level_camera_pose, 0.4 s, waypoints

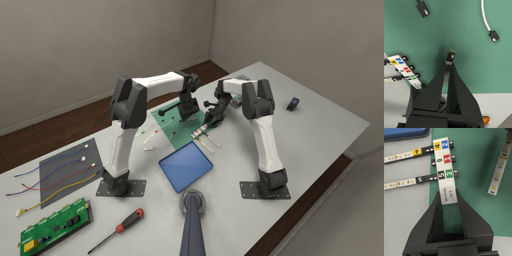R 75 619 471, -47 76 -45, -69 0 72, 25. L -49 594 491, 16 99 4, -27 1 96, 9. Camera 634, 0 81 59, 100 0 0
R519655368453576455431500572025 L488648373516599504473501596009

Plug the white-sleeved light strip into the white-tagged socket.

R519655368453576455431500572015 L497649354516599494525502597000
